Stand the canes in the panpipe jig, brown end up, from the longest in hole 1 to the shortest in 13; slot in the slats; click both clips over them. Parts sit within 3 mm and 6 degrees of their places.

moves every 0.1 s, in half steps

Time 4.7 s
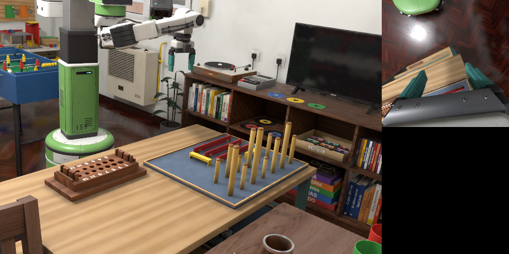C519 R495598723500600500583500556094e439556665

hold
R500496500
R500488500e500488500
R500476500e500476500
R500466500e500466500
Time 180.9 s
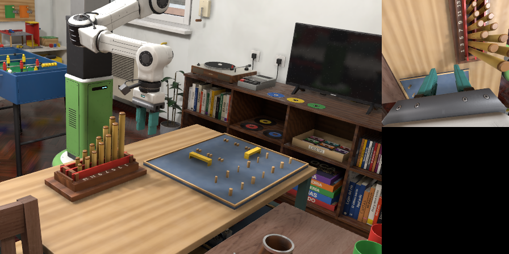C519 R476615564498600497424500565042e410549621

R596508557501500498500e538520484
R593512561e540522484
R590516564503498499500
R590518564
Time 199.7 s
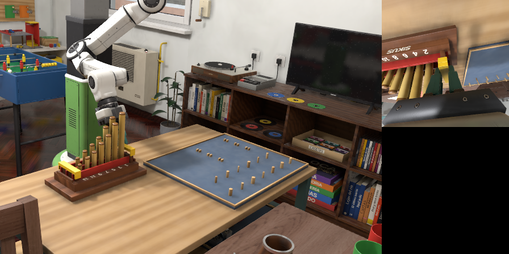C519 R451639588538586467566500575019e392583685

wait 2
R499502502
R501506503499502502500
R500508500
R500510500
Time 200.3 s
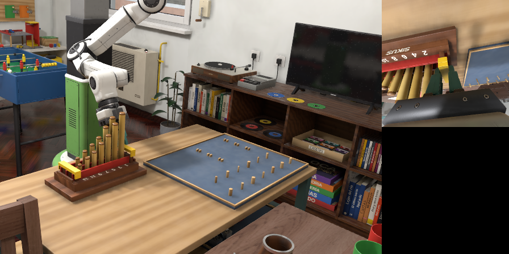C519 R451640588537587467566501575019e393584685

R500512500
R500512500
R500508500
hold
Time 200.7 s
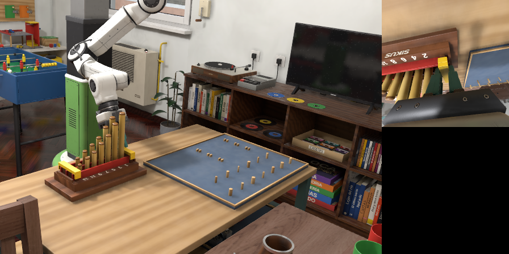C519 R451642588537587466566501575019e394585685

hold
hold
R500508500
R500516500
R500520500
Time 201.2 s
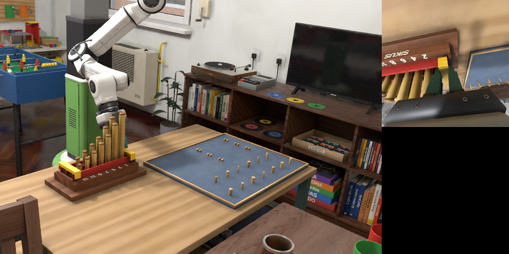C519 R451643588537586466566501575019e394585686

R499528502502500501500
hold
hold
R499516502
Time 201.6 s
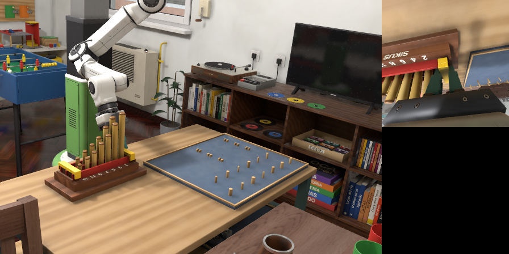C519 R451644588538586465566501575019e394585686

R499506502
R499500502
R499494502
R499492502
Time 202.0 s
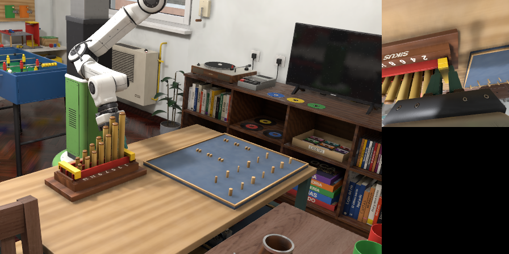C519 R451644588538586466566501575019e394585686

hold
hold
hold
hold
R500494500
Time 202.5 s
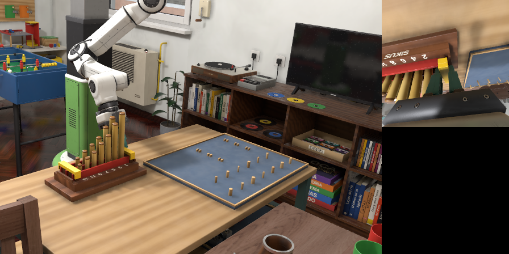C519 R451643588537587467566500575019e394585686

R501492498
R501502498
R500514500
R500518500
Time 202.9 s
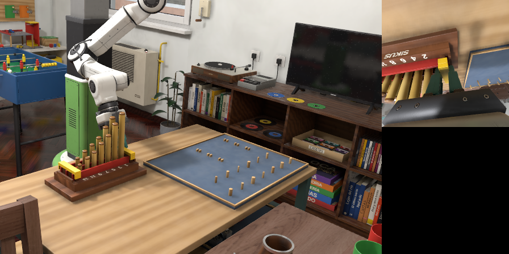C519 R451643588537587467566500575019e394585685

R500520500
R500526500
R500532500
hold
